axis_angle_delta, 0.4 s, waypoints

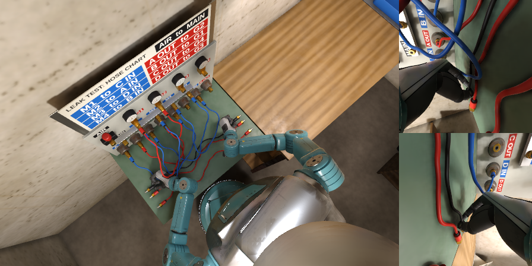R 412 -268 873, 1 -71 -70, 100 -1 2, 1, tips 14 35 124, 16 59 126, 6 44 75. L 416 237 872, 5 71 -70, -100 5 -2, 4, tips 14 -33 124, 16 -60 125, 6 -44 74. Base. Camera 236 106 2104, 19 -16 -97, -64 -77 0

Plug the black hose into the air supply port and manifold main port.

right position: -0.1 0.0 -0.2; rotation: 0.44 0.83 0.34 0.3; gripper: 0.0; thumb: 0.1 1.2 -0.4; index: 0.2 -1.4 -0.4; middle: 0.0 -0.1 -0.3
left position: 0.0 0.0 -0.2; rotation: -0.40 0.91 -0.12 0.2; gripper: 0.0; thumb: 0.1 -0.6 0.0; index: 0.1 0.6 0.0; middle: 0.0 0.0 -0.1
base: 0.0 0.0 0.0
